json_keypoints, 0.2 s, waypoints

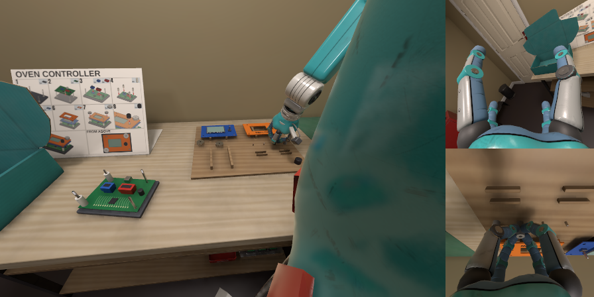R 235 -585 37, 23 -27 -94, 97 -5 25, 10, tips 0 -9 123, 11 0 122, 0 14 123, -12 0 124. L 344 406 368, 95 -31 -7, -29 -94 17, 126, tips 0 73 123, 73 0 123, 0 -73 123, -73 0 123. Base. Head -55 36. Camera 126 -72 344, 46 -66 -59, -82 -57 0
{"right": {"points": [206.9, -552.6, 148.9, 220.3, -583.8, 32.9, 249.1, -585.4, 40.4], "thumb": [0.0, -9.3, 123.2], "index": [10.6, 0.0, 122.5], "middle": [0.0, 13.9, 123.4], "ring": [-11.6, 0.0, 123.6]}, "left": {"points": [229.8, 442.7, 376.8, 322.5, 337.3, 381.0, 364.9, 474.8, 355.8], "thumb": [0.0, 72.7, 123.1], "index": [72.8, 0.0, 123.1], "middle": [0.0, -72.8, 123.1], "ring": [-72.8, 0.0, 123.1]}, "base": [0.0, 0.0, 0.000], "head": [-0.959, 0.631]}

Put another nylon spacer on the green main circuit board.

{"right": {"points": [206.4, -552.7, 168.8, 225.1, -584.2, 54.1, 244.4, -585.0, 59.2], "thumb": [0.0, -0.3, 118.6], "index": [1.0, 0.0, 117.0], "middle": [0.0, -0.1, 116.6], "ring": [2.2, 0.0, 116.3]}, "left": {"points": [230.1, 442.8, 376.9, 322.9, 337.4, 381.1, 365.3, 474.9, 355.9]}}
